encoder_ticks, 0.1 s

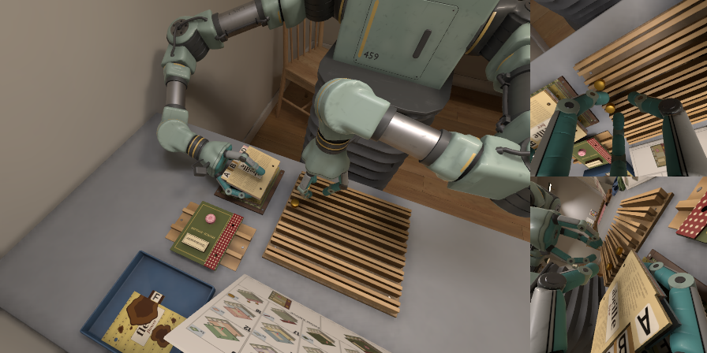R joints 57 59 -83 87 -41 72 -125, 443 -183 58, -8 96 -25, -2 -25 -97, 65, tips 0 -41 147, 35 20 147, -35 20 146. L joints 84 9 -86 104 -134 116 153, 417 -35 90, 0 0 -100, -11 99 0, 32, tips 0 24 147, 21 -12 146, -20 -12 147. Torso joints 320. Base. Camera 770 4 588, -53 -26 -81, -47 88 2
2700,2717,1102,3039,1577,2862,631,65,0,-41,147,35,20,147,-35,20,146,3005,2152,1070,3233,526,3366,3784,32,0,24,147,21,-12,146,-20,-12,147,320,0,0,2048

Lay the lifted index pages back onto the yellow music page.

2701,2720,1101,3046,1574,2856,637,64,0,-41,147,35,20,147,-34,19,146,3005,2152,1070,3234,526,3366,3784,32,0,24,146,22,-13,147,-21,-12,147,320,0,0,2048
